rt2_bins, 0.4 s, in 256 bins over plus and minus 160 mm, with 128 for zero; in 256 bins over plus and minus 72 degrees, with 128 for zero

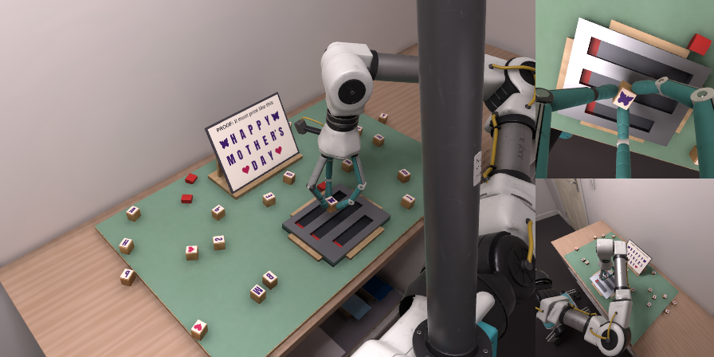R 445 -234 81, 0 1 -100, -17 -99 -1, 20, tips 0 -15 198, 16 7 199, -16 7 199. Base. Camera 11 351 780, 55 -51 -66, -68 -73 0

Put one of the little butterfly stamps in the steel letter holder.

0 146 89 119 128 129 139 247 128 128 128 128 128 128 128 128 128 128 128 128
